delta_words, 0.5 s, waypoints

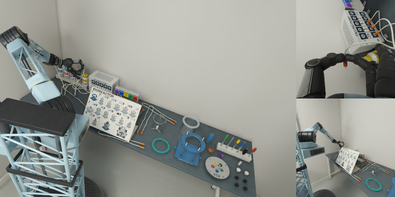R -414 961 1493, 85 38 37, -38 92 -7, 0, tips 0 -13 158, 30 95 176, 0 7 162, -30 95 176. Base. Camera 2015, 11 62 78, 98 -17 0

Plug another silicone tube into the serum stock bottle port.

R left 5 down 7 away 32 tipnear 28 ccw 10 tipright 27t500522483i500500500m500464468r500501500 B500500500
